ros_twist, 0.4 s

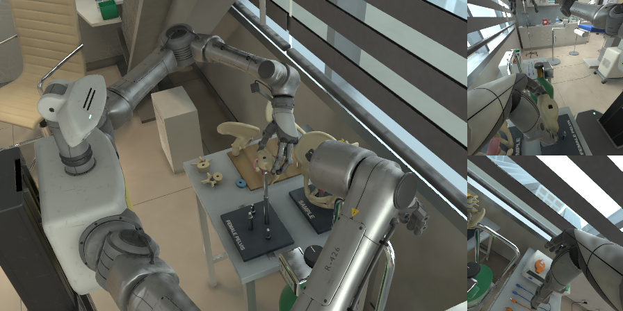R 531 -418 464, 0 0 -100, 100 0 0, 104, tips 9 -10 133, 25 112 135, 7 113 135, -11 113 131. L 529 60 272, -50 -2 -87, -9 100 3, 83, tips 11 -3 134, 26 -102 136, 7 -101 135, -11 -46 60. Base. Camera 120 -849 1117, 25 73 -64, 93 -37 -7

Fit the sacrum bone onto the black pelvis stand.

right_twist: {linear: {x: 0.000, y: 0.000, z: 0.000}, angular: {x: 0.00, y: 0.00, z: 0.00}}
right_gripper: {position: 0.104}
right_thumb: {thumb_x: 0.000, thumb_y: 0.000, thumb_z: 0.000}
right_index: {index_x: 0.000, index_y: 0.000, index_z: 0.000}
right_middle: {middle_x: 0.000, middle_y: 0.000, middle_z: 0.000}
right_ring: {ring_x: 0.000, ring_y: 0.000, ring_z: 0.000}
left_twist: {linear: {x: 0.005, y: 0.000, z: -0.021}, angular: {x: 0.03, y: -0.01, z: 0.02}}
left_gripper: {position: 0.068}
left_thumb: {thumb_x: 0.000, thumb_y: 0.000, thumb_z: 0.000}
left_index: {index_x: 0.000, index_y: 0.000, index_z: 0.000}
left_middle: {middle_x: 0.000, middle_y: 0.000, middle_z: 0.000}
left_ring: {ring_x: 0.000, ring_y: 0.000, ring_z: 0.000}
cmd_vel: {linear: {x: 0.000, y: 0.000}, angular: {z: 0.000}}
